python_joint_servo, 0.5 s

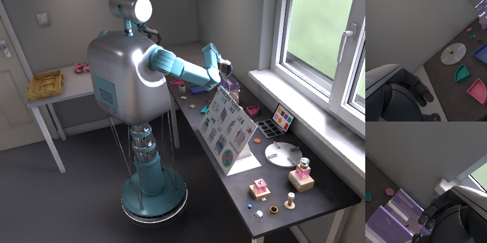R joints 54 17 -49 80 11 -90 67, 598 -170 944, 0 0 -100, 88 -47 0, 18, tips 15 31 123, 21 62 125, 4 65 125. L joints 39 36 7 95 50 -98 -21, 520 391 1060, 0 0 -100, -91 42 0, 22, tips 16 -29 123, 21 -65 125, 4 -67 124. Torso joints 370. Base. Camera -788 -1218 1844, 55 59 -58, 69 -72 -8
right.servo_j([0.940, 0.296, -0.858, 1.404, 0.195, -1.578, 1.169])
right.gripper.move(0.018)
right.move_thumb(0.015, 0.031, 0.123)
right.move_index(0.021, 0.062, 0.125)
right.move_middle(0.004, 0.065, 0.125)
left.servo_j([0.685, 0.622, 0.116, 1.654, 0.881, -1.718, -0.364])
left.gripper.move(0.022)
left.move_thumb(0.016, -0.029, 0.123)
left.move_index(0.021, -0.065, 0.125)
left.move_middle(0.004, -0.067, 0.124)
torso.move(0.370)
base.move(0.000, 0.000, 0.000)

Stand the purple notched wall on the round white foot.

right.servo_j([0.909, 0.288, -0.867, 1.383, 0.167, -1.550, 1.199])
right.gripper.move(0.020)
right.move_thumb(0.015, 0.029, 0.124)
right.move_index(0.021, 0.064, 0.125)
right.move_middle(0.004, 0.064, 0.126)
left.servo_j([0.682, 0.620, 0.118, 1.658, 0.881, -1.715, -0.364])
left.gripper.move(0.029)
left.move_thumb(0.015, -0.025, 0.124)
left.move_index(0.021, -0.070, 0.125)
left.move_middle(0.004, -0.069, 0.125)
